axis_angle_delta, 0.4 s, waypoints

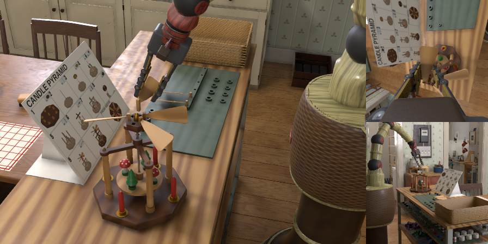R 606 361 323, 39 -1 -92, -92 -4 -39, 31. Base. Camera 307 1301 907, 17 -80 -57, -97 -22 2

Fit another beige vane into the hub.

position: 0.0 0.0 -0.6; rotation: 0.99 -0.03 -0.17 0.3; gripper: 0.0
base: 0.0 0.0 0.0
